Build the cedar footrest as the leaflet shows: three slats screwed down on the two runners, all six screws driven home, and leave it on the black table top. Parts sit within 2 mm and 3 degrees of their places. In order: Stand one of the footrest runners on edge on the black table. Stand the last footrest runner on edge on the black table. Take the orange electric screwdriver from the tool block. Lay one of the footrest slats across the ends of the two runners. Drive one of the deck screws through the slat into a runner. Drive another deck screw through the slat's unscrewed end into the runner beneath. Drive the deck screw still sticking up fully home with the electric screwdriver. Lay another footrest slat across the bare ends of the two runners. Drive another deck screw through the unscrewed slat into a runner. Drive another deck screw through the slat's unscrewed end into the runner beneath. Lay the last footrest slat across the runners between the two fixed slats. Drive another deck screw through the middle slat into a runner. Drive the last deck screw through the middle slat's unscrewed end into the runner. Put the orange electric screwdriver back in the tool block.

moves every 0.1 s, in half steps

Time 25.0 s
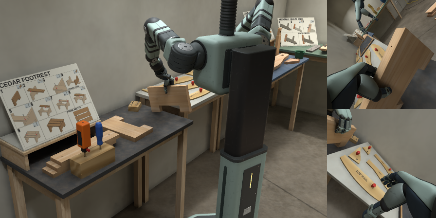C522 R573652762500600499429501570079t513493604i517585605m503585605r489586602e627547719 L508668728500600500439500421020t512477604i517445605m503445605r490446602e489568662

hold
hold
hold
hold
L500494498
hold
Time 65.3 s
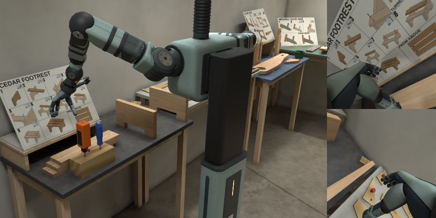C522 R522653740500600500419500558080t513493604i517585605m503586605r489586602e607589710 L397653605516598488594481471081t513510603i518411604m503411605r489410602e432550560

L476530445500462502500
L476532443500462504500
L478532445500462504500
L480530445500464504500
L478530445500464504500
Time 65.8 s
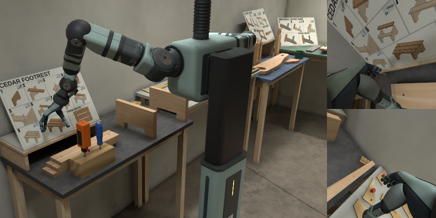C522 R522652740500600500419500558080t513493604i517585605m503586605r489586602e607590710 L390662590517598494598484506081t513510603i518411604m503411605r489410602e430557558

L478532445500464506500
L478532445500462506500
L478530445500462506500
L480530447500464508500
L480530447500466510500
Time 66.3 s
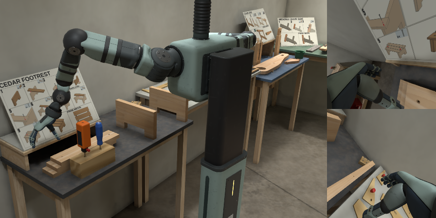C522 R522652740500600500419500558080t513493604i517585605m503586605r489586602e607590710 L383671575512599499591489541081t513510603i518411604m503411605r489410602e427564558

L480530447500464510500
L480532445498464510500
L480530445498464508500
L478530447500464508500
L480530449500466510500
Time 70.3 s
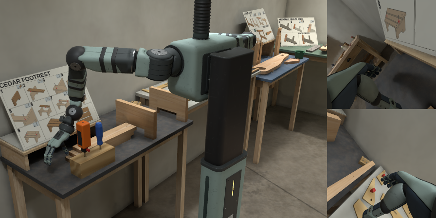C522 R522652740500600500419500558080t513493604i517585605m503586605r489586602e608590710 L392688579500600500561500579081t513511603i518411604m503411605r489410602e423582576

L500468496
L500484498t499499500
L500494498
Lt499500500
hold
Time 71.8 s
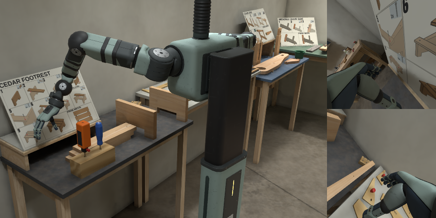C522 R522653741500600500419500558080t513493604i517585605m503586605r489586602e608590710 L380666590500600500561500579081t513511603i518411604m503411605r489410602e425569580

L542484455
L556494442
L548498452
L531500467e505486480
L517500483
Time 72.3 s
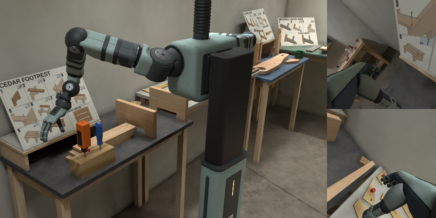C522 R522652740500600500419500558080t513493604i517585605m503586605r489586602e608591710 L391664579500600500561500579081t513511603i518411604m503411605r489410602e426564568

hold
hold
hold
hold
hold
hold
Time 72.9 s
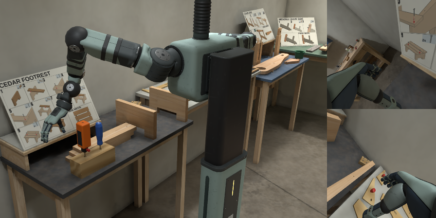C522 R522653740500600500419500558080t513493604i517585605m503586605r489586602e608591710 L392664578500600500561500579081t513511603i518411604m503411605r489410602e426563568

L502500498
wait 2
B500500501
B497503507
B492508517
B485514530
B479519542
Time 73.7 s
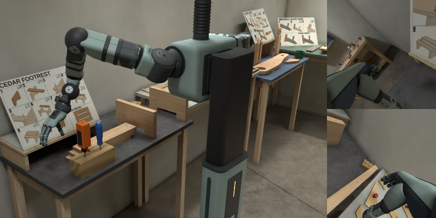C522 R515653735500600499416501554080t513493604i517585605m503586605r489586602e602591708 L393664567500600500557500582081t513511603i518411604m503411605r489410602e428563557

B474523552
B471526560
B467529566
B464531572
B463531575
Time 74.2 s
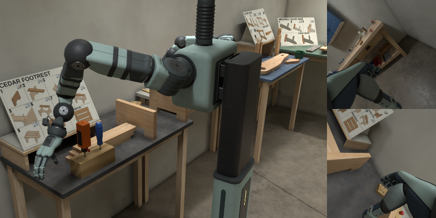C522 R485653701500600499405500532080t513493604i517585605m503586605r489586602e576591696 L407664508500600500536500593081t513511603i518411604m503411605r489410602e443563508

B463531574
B464531573
B465530570
B469527564
B472524556
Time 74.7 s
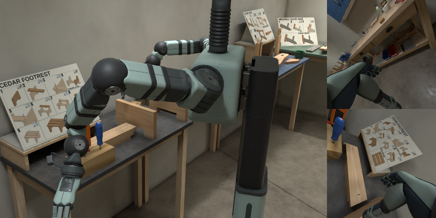C522 R463652654500600500400500506080t513493604i517585605m503586605r489586602e551591675 L439664448500600500509500600081t513511603i518411604m503411605r489410602e474563458

B478520545
B483516535
B490510522
B495504511
hold
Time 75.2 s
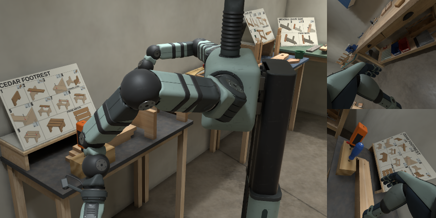C522 R457652633500600500400500494080t513493604i517585605m503586605r489586602e543591664 L458664426500600500498500600081t513511603i518411604m503411605r489410602e490564440

hold
hold
hold
hold
hold
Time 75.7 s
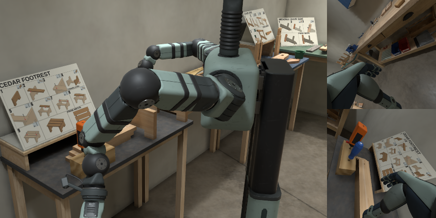C522 R457653634500600500400500494080t513493604i517585605m503586605r489586602e543591664 L458664427500600500498500600081t513511603i518411604m503411605r489410602e491563440

hold
hold
R491492484500504500500t500502500i500498500m500498500r500498500 L502496504500508500500
R479482461500508500500t500505501i500497501m500499500 L502494506500518500500
R464474439500512500500t500512502i500494501m500497500 L502494506500526500500
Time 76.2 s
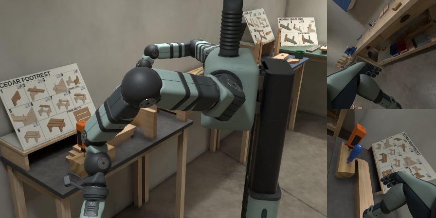C522 R456652632500600500400500496077t513495604i517584605m503585605r489585602e539591663 L458663427500600500502500600081t513511603i518411604m503411605r489410602e491563439

R453468422500516500500t500501500i501500500m501500500 L502492508500534500500
R449466416500518500500i500501500m500499500 L500490510500538500500
R451470416502520502500t500495499i500502499 L502490510500538500500
R453474418500522502500e398470436 L502490512500538500500
R455478422500526500500e401454424 L502490512500536500500
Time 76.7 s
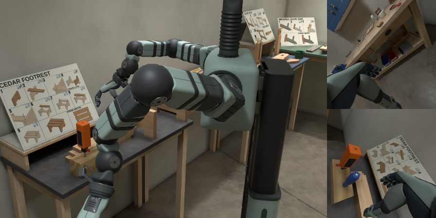C522 R442644610500600500401500513074t513497605i518582606m503584605r489584602e512587651 L457661430500600500535500594081t513511603i518411604m503411605r489410602e499560434

R457484426500530500500t500499500i500501500e409446413 L502488512500536500500e531496473
R459490427500532500500e419446403 L502488512500538500500
R460496433500534500500e430458395 L504494512500538500500
R460496435500536502500e438460386 L502488514500538502500
R462500437500536502500e450466380 L502488512500538500500
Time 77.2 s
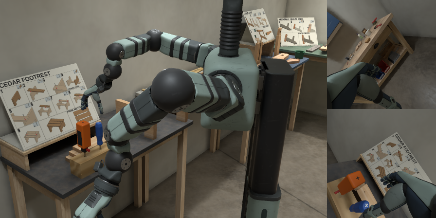C522 R428641589500600500411500545075t512495605i518583605m503583605r489584602e491574624 L457659434500600500569500573081t513511603i518411604m503411605r489410602e510559426

R464498439500534502500e462474379 L502490512500538500500
R474498453500528500500e476482397 L502490514500538500500e541500481
R483498469500518500500e489490428 L502488514498538500500e524478499
R492498488500508502500e495496464 L501486516498538500500e512464512
L503488518500538500500e505460518
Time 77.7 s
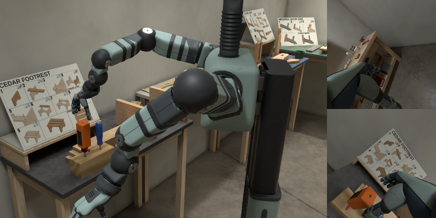C522 R421641577500600501422499563075t512495605i518583605m503583605r489584602e485569601 L456656437500600500590500543081t513511603i518411604m503411605r489410602e520556423

L503488516500538500500e499462520
L502488512500538500500e493466522
L500488510500538500500e487468526
L500490512500538500500e483472525
L501490516500538500500e479476527
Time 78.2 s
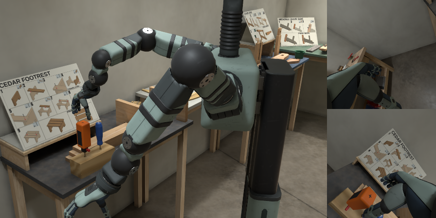C522 R421641578499600501422499563075t512495605i518583605m503583605r489584602e485569601 L456654440500600500600500508081t513511603i518411604m503411605r489410602e518546429

L501488516500538500500e475480529
L501488516500538500500e471482529
L502490514500536500500e469488529
L502492510500528500500e473494523
L502494506502518500500e484498513
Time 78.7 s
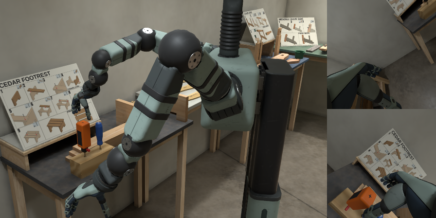C522 R421641578499600501422499563075t512495605i518583605m503583605r489584602e485569601 L456652444500600499597500477081t513511603i518411604m503411605r489410602e511541437

L502496506
L502498502500502500500
hold
hold
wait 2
R504500504 L504498504
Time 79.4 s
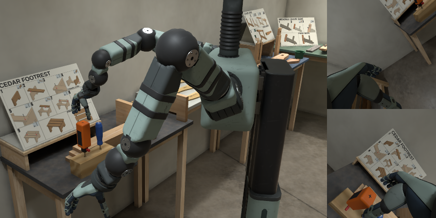C522 R421641578499600501422499563075t512495605i518583605m503583605r489584602e485569601 L456651444500600500596500471081t513511603i518411604m503411605r489410602e510541438

R504500506
R502500506 L502498504
hold
L502498502
hold
R504500502
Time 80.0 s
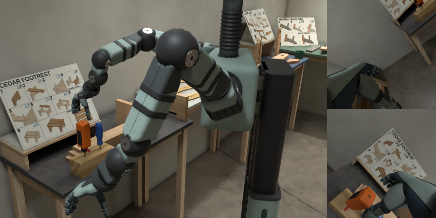C522 R421641578499600501422499563075t512495605i518583605m503583605r489584602e485569602 L456651445500600500596500471081t513511603i518411604m503411605r489410602e510541438

R504508498
R502520496t500502500i500498500m500498500r500496500e496506486
R500534494t500505500i500495500m500495500r500495500e495508478
R500546492t500502500i500499500m501500500e493516474
R502556494t500513501i500493501m500496500e493520474
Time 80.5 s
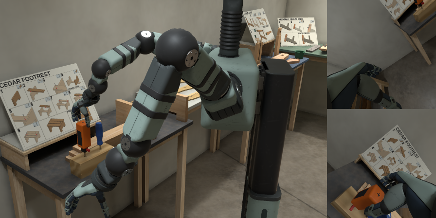C522 R421650576500600501422499563069t513499605i518580605m504581605r489579602e484571598 L456651445500600500596500471081t513511603i518411604m503411605r489410602e510541438

R502560500t500501500i500499500m500498500e495522480
R502558504t500508501i500495501m500497500e493532484
R504550502t500495499i500502499m500499500
R504532502t500496499m500500499
R502516502m500501500
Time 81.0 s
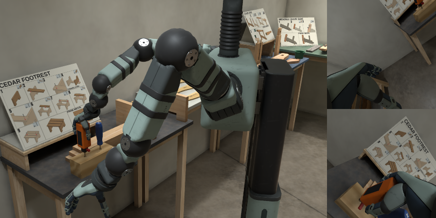C522 R421663576499600501422499563064t512501605i518578605m503578605r489579602e483578595 L456651445500600500596500471081t513511603i518411604m503411605r489410602e510541438

R502506502i500501500m500501500
hold
hold
Rt500503500i500497500m500498500r500497500
Rt500506500i500494500m500494500r500493500
Rt500509500i500491500m500491500r500490500
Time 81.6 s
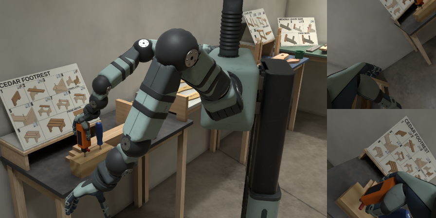C522 R421664576499600501422499563058t513504604i518574605m503575605r489574602e483578595 L456651445500600500596500471081t513511603i518411604m503411605r489410602e510541438

Rt500511500i500490500m500490500r500489500
Rt500502500i500489500m500489500r500489500
Rt500497500i500503500m500489500r500490500
Rt500508500i500497500m500499500r500499500
Rt502528495i500489498m500498499r501498500
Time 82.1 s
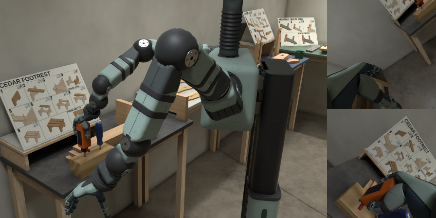C522 R421664577499600501422499563041t513512604i518566605m503565606r489564602e483578595 L456651445500600500596500471081t513511603i518411604m503411605r489410602e510541438

R504498500t504542486i499477494m500493497r501496499
Rt504538485i499478494m500489496r501493499
Rt504540483i499474492m500485495
Rm501485496r501493499
R502494502r501493499
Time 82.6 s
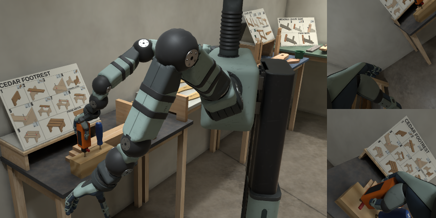C522 R421664576500600501422499563036t513516604i516564605m503564605r489564602e483578595 L456651445500600500596500471081t513511603i518411604m503411605r489410602e510541438

R502484502
R502468502
R504448502
R504432500
R504428500t502538484i501476493m500487496e508452492
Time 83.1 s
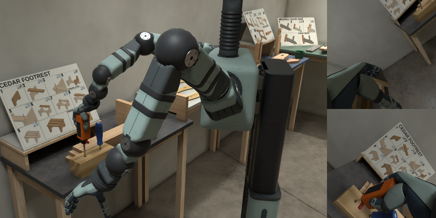C522 R421652576499600501422499563035t514516605i516564605m503564605r489563602e484572596 L456651445500600500596500471081t513511603i518411604m503411605r489410602e510541438

R502428500t501537485i501477494m500488496e512450492
R498420502t501536486r500494499e514446488
R496412504t501535487i500478495m501488497e519442485
R492400504i500479495e525434475
R490398504t501534488m501489497e529436467
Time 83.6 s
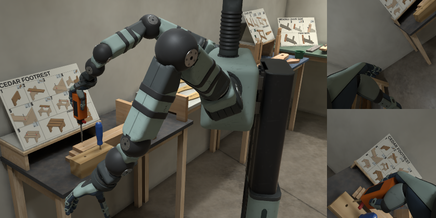C522 R419629577499600501422499563036t513516605i518564605m504564605r489564602e489555593 L456651445500600500596500471081t513511603i518411604m503411605r489410602e510541438

R486396504t500533488i500480495e525452467
R476404505t500532489
R452444510500502498500t500531489i499481495
R432482512t501534487i499479494
R436518508498500500500e474576439
